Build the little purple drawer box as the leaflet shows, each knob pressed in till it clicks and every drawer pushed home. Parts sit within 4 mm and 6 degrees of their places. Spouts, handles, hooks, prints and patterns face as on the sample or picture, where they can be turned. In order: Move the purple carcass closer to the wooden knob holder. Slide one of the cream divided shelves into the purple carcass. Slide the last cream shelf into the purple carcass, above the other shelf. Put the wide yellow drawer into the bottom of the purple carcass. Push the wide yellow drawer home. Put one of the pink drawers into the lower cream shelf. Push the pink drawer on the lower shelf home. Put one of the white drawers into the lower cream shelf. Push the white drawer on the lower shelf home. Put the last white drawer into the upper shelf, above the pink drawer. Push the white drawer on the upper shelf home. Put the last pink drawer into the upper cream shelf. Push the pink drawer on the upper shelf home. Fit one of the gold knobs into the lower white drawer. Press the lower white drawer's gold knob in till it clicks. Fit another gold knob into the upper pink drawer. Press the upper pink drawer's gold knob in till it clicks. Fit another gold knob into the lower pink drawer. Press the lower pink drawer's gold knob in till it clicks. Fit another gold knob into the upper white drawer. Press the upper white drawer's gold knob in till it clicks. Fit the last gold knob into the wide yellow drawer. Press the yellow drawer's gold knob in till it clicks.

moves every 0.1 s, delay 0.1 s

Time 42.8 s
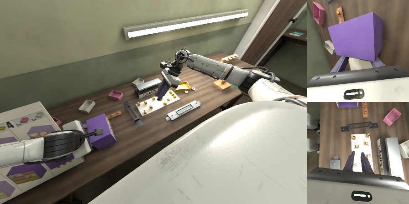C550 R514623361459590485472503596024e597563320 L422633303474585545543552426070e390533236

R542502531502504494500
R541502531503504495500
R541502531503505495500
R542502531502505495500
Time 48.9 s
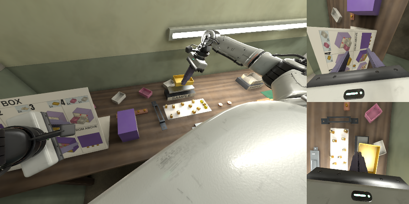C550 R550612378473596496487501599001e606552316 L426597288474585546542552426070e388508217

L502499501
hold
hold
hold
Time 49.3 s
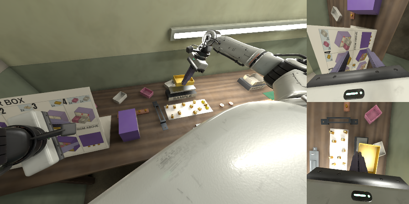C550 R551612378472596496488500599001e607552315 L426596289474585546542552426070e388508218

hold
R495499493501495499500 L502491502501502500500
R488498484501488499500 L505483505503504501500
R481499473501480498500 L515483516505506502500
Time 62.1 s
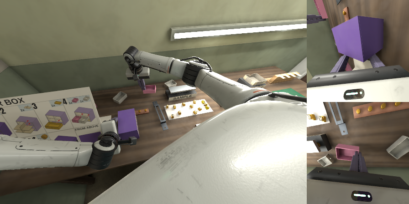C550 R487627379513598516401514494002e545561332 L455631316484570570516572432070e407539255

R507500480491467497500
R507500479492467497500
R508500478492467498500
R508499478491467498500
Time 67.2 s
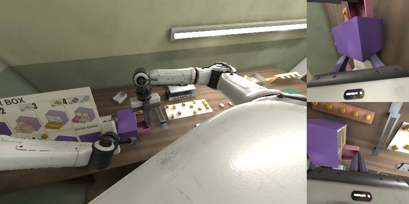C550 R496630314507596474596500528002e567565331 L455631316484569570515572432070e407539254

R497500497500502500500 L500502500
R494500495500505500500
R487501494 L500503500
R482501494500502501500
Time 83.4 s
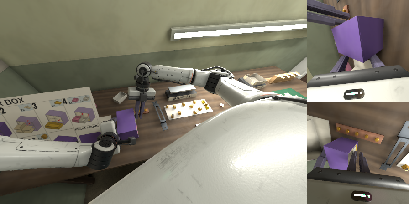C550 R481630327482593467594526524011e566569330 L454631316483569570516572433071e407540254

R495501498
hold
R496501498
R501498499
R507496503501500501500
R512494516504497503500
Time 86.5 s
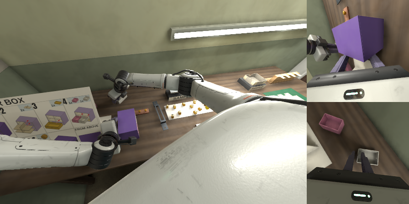C550 R438638366456587525549500587024e538571328 L455631316484570570516572432070e407539254

hold
R500500500500500500475
hold
hold
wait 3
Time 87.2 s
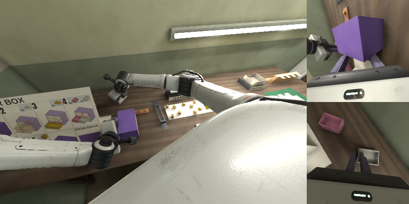C550 R438639366456587525549500587001e538571328 L455631316484570570516572432070e407539254

hold
hold
R500497500
R500491500
R501477499500501500500
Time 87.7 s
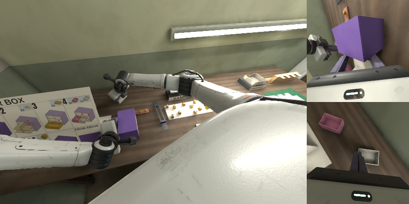C550 R438637366457587525549500587001e539570328 L455631316484570570516572432070e407539254

R504468495500503500500
R517479484500512500500
R529497474500520500500
R529512474500519500500
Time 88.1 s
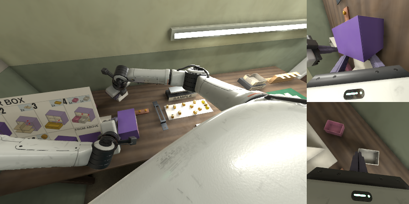C550 R445628359461586532563500578001e546568330 L455631316484570570516572432070e407539254

R522519480500515500500
R512522489499508500500
R504520496
R501514500
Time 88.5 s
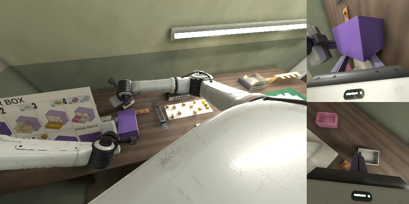C550 R451637354466586537573500568001e549573328 L455631316484570570516572432070e407539254

R499508499500500500523
hold
hold
hold
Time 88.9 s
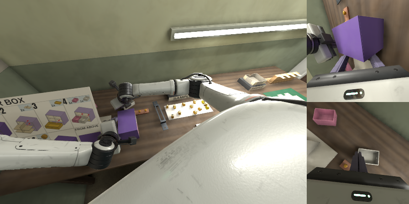C550 R451639354466586537573500568011e549573328 L455631316484570570516572432070e407539254

hold
hold
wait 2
R501495500
R502488501499500499500
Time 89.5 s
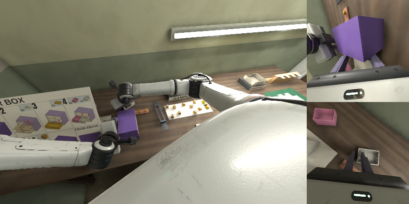C550 R451638354466586537573500568024e549573328 L455631316484570570516572432070e407539254

R506479506496500496500
R511475511492500491500
R520480518485500485500
R527487522480500482500
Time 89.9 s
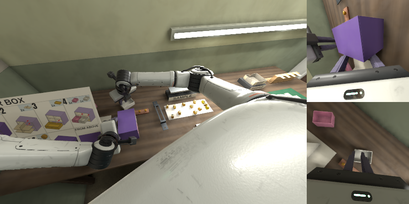C550 R456629359478594525573499568024e545565331 L455630316484570570516572432070e407539255

R527494522481500482500
R522499518483500484500
R514505510490500490500
R506510504497500497500
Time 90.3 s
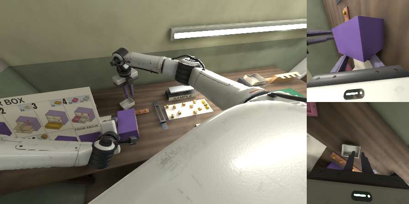C550 R466628366499600500573500568024e533558330 L455631316484570570516572432070e407539254

R503509502
hold
hold
hold
hold
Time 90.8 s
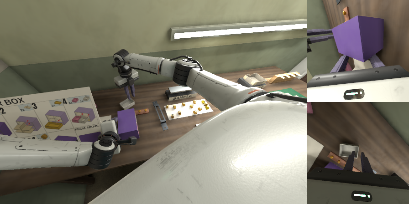C550 R466630366500600500573500568024e532559330 L455631316484570570516572432070e407539254

R500505500
R500511500500500499500
R500517501
R499519501
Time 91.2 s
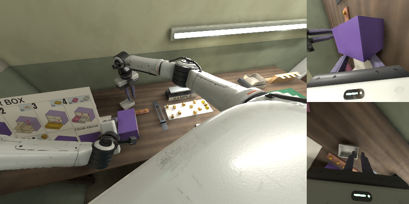C550 R466635367500600500573500568024e531560329 L455631316484570570516572432070e407539254

R500514500
R500508500
hold
hold
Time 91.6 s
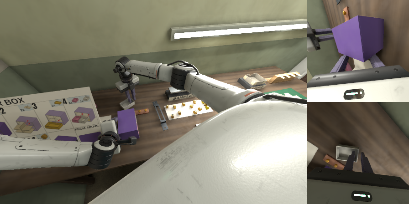C550 R466639367500600500573500568024e530562328 L455631316484570570516572432070e407539254

R500500500500500500476
hold
hold
hold
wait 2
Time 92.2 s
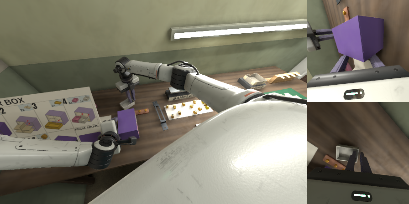C550 R466639367500600500573500568002e530562328 L455631316484570570516572432070e407539254

hold
hold
R500496500
R500490500
R503477500
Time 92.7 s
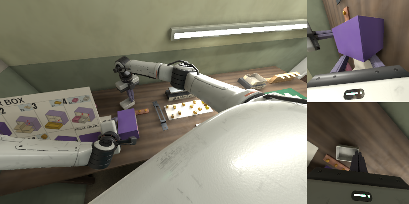C550 R466637367500600500573499568001e530561329 L455631316484570570516572432070e407539254

R509467499500502500500e515490508
R525472496500504500500e532496510
R540483493499506500500
R547490487499508500500
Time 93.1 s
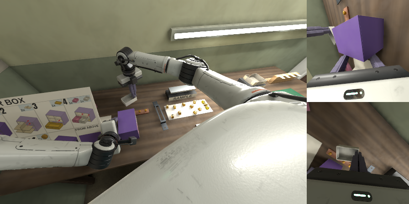C550 R476626365500600501577499564001e545559333 L455631316484570570516572432070e407539254

R547492480499508499500
R542493472499508499500
R537493466499508499500
R535493463499508499500
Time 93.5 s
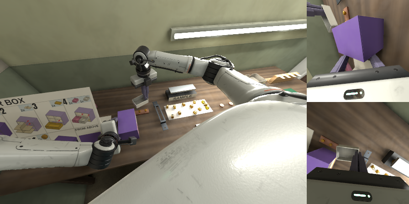C550 R495622354500600502584499554001e567560333 L455631316484570570516572432070e407539254

R534492461498508500500
R528492457498508500500
R521493454498508499500
R512494452499507499500
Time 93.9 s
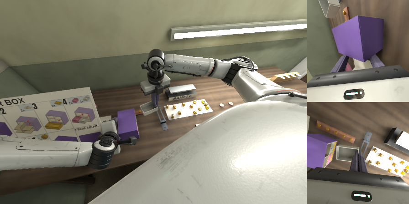C550 R507618335500600501590499544001e581559329 L455631316484570570516572432070e407539254

R504497453499507499500
R497507465499505500500
R491515479499503500500
R490511489
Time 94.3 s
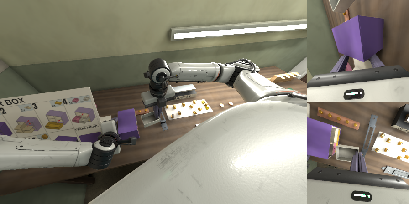C550 R506620320501600501593499537001e580562329 L455631316484570570516572432070e407539254

R492504496499500500500
hold
R499500500
hold
hold
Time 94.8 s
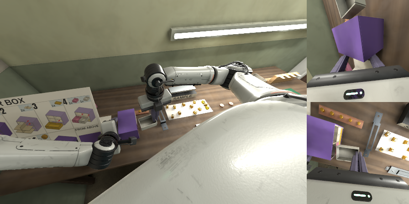C550 R504621319501600500593499537001e578563329 L455631316484570570516572432070e407539254

hold
R498500499
R495499499
R494499499501500501500
R494500498
R494500498
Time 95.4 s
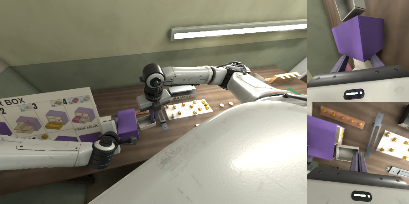C550 R502621318500600501593500536001e576563330 L455631316484570570516572432070e407539254

R494500499
R494500501
R493500502
R493500501 L502501500
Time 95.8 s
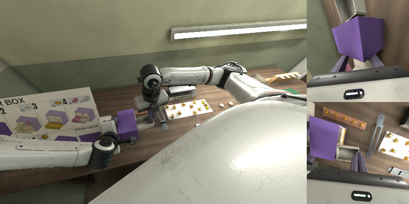C550 R500621318501600501593499537001e573564330 L454631316483570570516572432070e407539254

R493500500500501500500
R493500498500503501500 L502502500
R493500496500505501500
R493500494500505501500 L503502499
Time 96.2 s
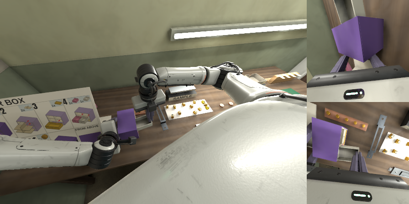C550 R498621318501600500594499534001e570564331 L454631316483569570516572433070e407539254

R493500493500505501500
R495501494500504501500
hold
R499500499
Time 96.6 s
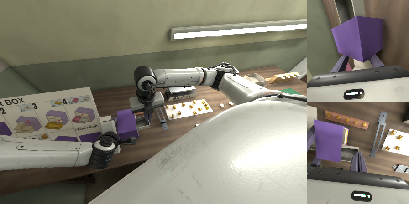C550 R496621316500600501596499528001e568565331 L454631316483569570516572433070e407539254

hold
R499500499
R497500497500502500500
R493501495499504500500 L502503499
R487501493499504500500
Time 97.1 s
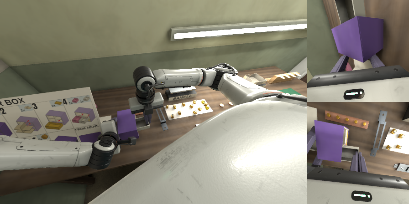C550 R495621315501600500597499525001e567565331 L454631316484569570515572433070e407540254

R482501493
R482501494 L502503499
R487500496500500501511
R493500498
